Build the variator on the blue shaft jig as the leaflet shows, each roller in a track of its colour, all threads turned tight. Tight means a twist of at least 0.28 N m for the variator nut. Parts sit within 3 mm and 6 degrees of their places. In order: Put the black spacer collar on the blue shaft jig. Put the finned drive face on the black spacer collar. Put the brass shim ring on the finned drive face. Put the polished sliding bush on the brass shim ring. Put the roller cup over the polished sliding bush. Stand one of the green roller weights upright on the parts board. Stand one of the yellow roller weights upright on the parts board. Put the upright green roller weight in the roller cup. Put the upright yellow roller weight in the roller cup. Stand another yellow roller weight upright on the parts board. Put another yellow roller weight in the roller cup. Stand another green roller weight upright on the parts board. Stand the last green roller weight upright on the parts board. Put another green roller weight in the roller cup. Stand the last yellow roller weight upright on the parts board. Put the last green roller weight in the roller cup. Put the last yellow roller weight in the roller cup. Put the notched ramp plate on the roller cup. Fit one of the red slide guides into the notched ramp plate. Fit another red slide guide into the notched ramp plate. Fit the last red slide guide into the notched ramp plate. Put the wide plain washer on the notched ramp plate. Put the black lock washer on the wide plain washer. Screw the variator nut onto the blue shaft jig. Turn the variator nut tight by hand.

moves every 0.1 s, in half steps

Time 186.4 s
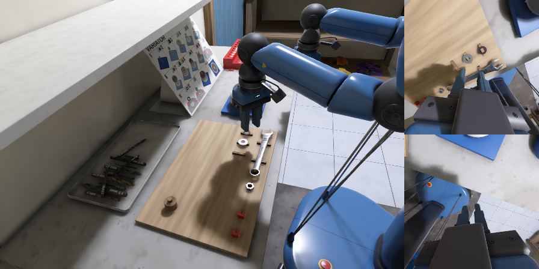C539 R581615459500600500483500598017e654561428 L526614400500600501591500542029e583562344

L477518396497540501500
L475518397499540502500
L476518395499540502500
L476520395499540502500
L476520395499540502500
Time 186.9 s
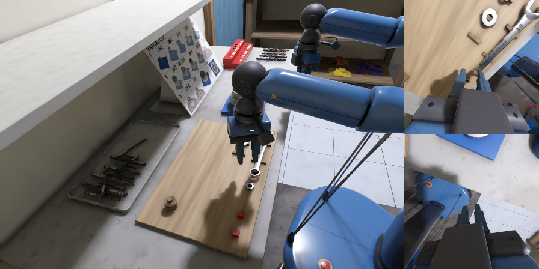C539 R581615459500600500483500598017e654561428 L520619371500600501600500505029e593562339

L474518394497540501500
L474518394497540501500
L474518401498538499500
L480514425497530501500
L486508448499520502500
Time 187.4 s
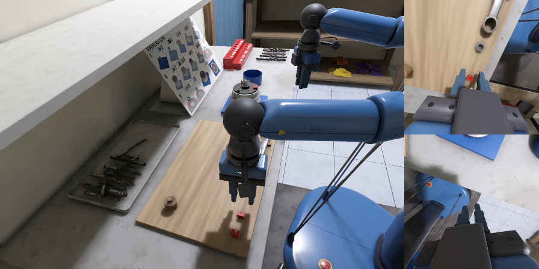C539 R581615459500600500483500598017e654561428 L514624345500600500596500471029e594562343

L490504467499512502500
L493504481497508501500
L497502491
L498500496500500500500
hold
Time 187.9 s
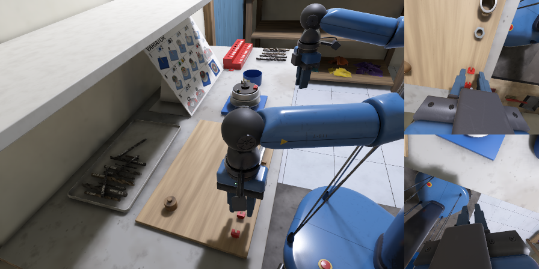C539 R581615459500600500483500598017e654561428 L513625340500600500594500465029e592562343

hold
L499512502
L499524502
L499526502
L499520502
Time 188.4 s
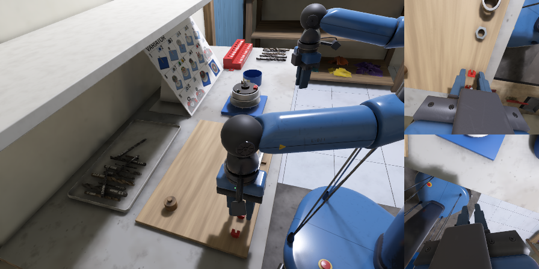C539 R581615459500600500483500598017e654561428 L512629340500600500594500465029e592562343

L500512500
hold
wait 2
L502500501500500500482
hold
hold
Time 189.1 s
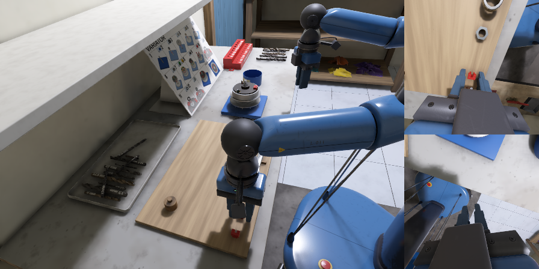C539 R581615459500600500483500598017e654561428 L512630340500600500594500465029e592562343

hold
hold
hold
L502492511
L503478531500498500493
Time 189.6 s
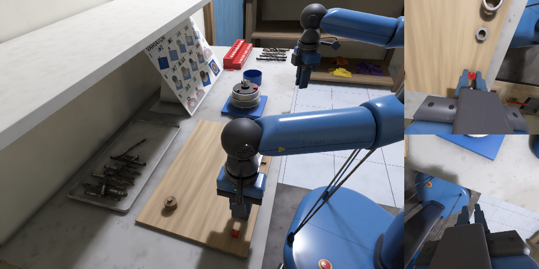C539 R581615459500600500483500598017e654561428 L512630341500600500594500465017e592562343

L506468559500494500500
L512468587500490500500
L514472603500488500500
L513472607503488499500
L513472607503490499500
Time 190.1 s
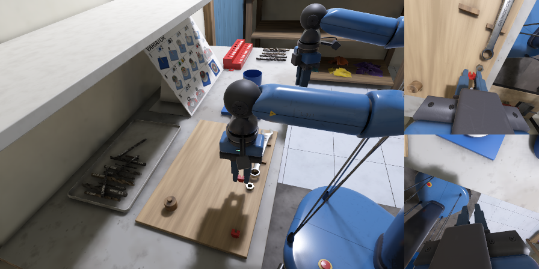C539 R581615459500600500483500598017e654561428 L515622364500600499596500473017e592562340

L513472607501490498500
L513472607501488498500
L513472607503488499500
L513472607503488499500
L515472608501488498500
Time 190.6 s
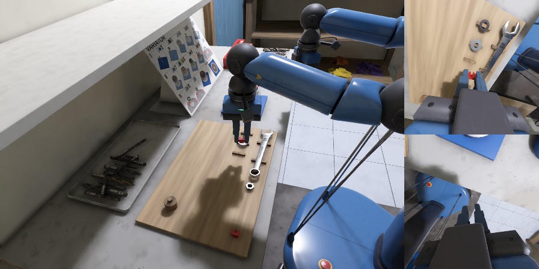C539 R581615459500600500483500598017e654561428 L519614393500600500599500483017e582562344

L515472608500488500500
L513470607500488500500
L513470607501488498500
L513472607503490499500
L513472607502490501500
